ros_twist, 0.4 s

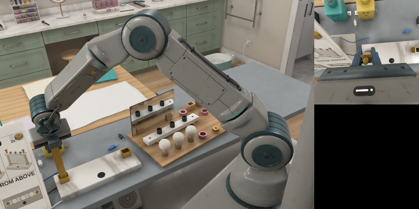R 623 302 172, 44 -12 -89, -26 -97 0, 24. Camera -158 560 759, 62 -59 -51, -71 -70 -5

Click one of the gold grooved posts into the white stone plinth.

twist: {linear: {x: 0.000, y: -0.001, z: -0.018}, angular: {x: 0.00, y: 0.00, z: 0.00}}
gripper: {position: 0.000}
